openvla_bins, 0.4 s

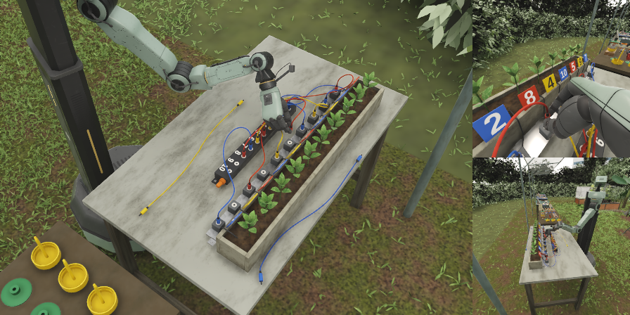R 196 -112 1843, 51 62 60, -24 77 -59, 0, tips 20 44 148, 22 70 150, 8 54 76, -14 51 68. Base. Camera 2270, 0 -63 -77

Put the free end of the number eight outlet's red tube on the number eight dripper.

130 147 143 129 131 135 0 128 127 129 128 128 128 128 128 128 128 128 128 128 128 128
